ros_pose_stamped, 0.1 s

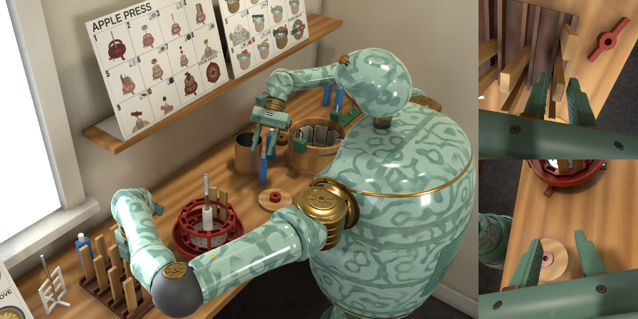R 442 -86 184, -17 64 -75, 96 27 1, 41. L 407 423 119, -1 0 -100, -100 0 1, 23. Base. Camera -287 916 1057, 51 -63 -59, -77 -63 1
right_pose: {position: {x: 0.4417, y: -0.0859, z: 0.1845}, orientation: {x: -0.566, y: -0.746, z: -0.215, w: 0.278}}
right_gripper: {position: 0.0405}
left_pose: {position: {x: 0.4074, y: 0.4234, z: 0.1187}, orientation: {x: 0.707, y: -0.708, z: -0.002, w: 0.003}}
left_gripper: {position: 0.0233}
base: {forward: 0.0000, left: 0.0000, turn_left: 0.000}

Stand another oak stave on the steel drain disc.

right_pose: {position: {x: 0.4417, y: -0.0860, z: 0.1844}, orientation: {x: -0.566, y: -0.746, z: -0.215, w: 0.278}}
left_pose: {position: {x: 0.4076, y: 0.4234, z: 0.1189}, orientation: {x: 0.705, y: -0.709, z: -0.002, w: 0.003}}
left_gripper: {position: 0.0000}
base: {forward: 0.0000, left: 0.0001, turn_left: 0.000}
